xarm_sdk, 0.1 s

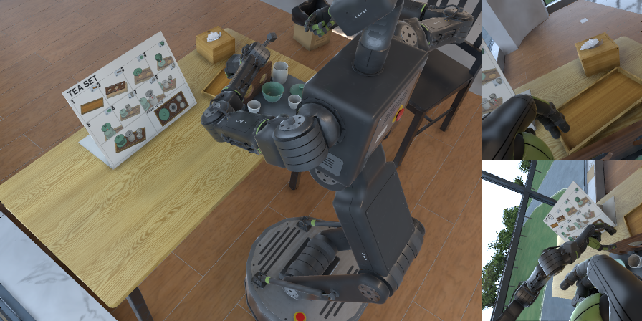R 300 -297 391, -29 95 11, 85 31 -42, 38, tips 15 10 124, 15 83 126, 6 44 74, -10 40 66, -22 39 60. L 506 -184 153, 0 -26 -97, -100 0 0, 36, tips 15 -21 124, 24 -72 125, 6 -73 125, -10 -40 66, -21 -39 60. Base. Camera -215 751 1158, 38 -49 -78, -78 -62 1
right.set_servo_cartesian([300.2, -297.0, 391.1, -75.1, -64.4, 3.5])
right.set_gripper_position(336)
right.move_thumb(15.3, 10.4, 124.2)
right.move_index(15.1, 82.9, 125.7)
right.move_middle(6.0, 43.9, 74.4)
right.move_ring(-10.1, 39.8, 66.4)
right.move_little(-21.7, 39.0, 60.0)
left.set_servo_cartesian([506.4, -184.2, 153.5, -179.9, -15.0, -89.8])
left.set_gripper_position(322)
left.move_thumb(15.1, -21.2, 124.0)
left.move_index(23.8, -72.5, 124.9)
left.move_middle(6.0, -72.6, 124.9)
left.move_ring(-9.8, -40.1, 65.9)
left.move_little(-21.4, -39.1, 60.1)
base.move(0.0, 0.0, 0.0)

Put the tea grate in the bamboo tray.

right.set_servo_cartesian([300.3, -296.9, 391.3, -75.2, -64.5, 3.6])
right.set_gripper_position(337)
right.move_thumb(15.3, 10.2, 123.9)
right.move_index(15.1, 83.1, 125.8)
right.move_middle(6.0, 44.0, 74.4)
right.move_ring(-10.2, 40.1, 66.2)
right.move_little(-21.5, 39.0, 60.1)
left.set_servo_cartesian([503.5, -188.5, 136.2, -179.8, -15.3, -90.7])
left.set_gripper_position(324)
left.move_thumb(15.2, -21.0, 124.0)
left.move_index(23.8, -72.6, 125.0)
left.move_middle(6.0, -72.8, 124.9)
left.move_ring(-9.8, -40.1, 65.7)
left.move_little(-21.2, -39.1, 60.2)
